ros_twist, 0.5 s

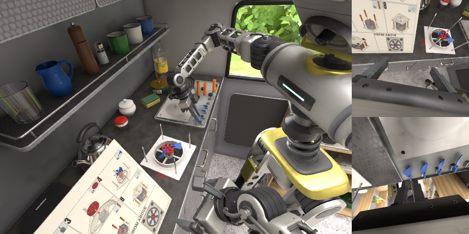R 255 -323 913, -40 24 -89, -51 -86 0, 16. L 389 105 1002, 43 -47 -77, -74 -67 0, 110. Base. Camera 441 306 1491, -10 -74 -66, -98 20 -8

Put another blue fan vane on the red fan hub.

right_twist: {linear: {x: -0.018, y: 0.007, z: -0.031}, angular: {x: 0.00, y: 0.00, z: 0.00}}
right_gripper: {position: 0.016}
left_twist: {linear: {x: 0.000, y: 0.000, z: 0.000}, angular: {x: 0.00, y: 0.00, z: 0.00}}
left_gripper: {position: 0.110}
cmd_vel: {linear: {x: 0.000, y: 0.000}, angular: {z: 0.000}}
